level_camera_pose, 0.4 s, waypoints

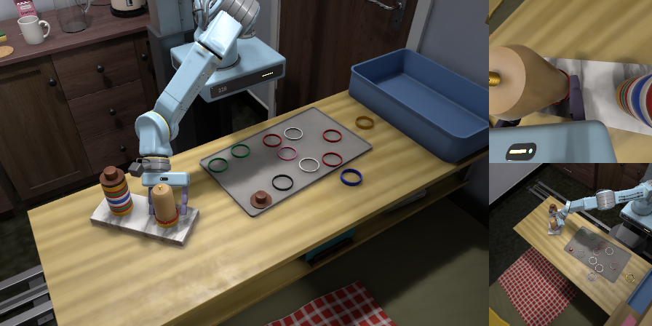R -219 725 631, -1 65 -76, -100 0 2, 62. Base. Camera 775, -1 68 74, 100 2 0
R445681408499565424400500502062 B500500500

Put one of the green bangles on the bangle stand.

R444679411498565424400500502062
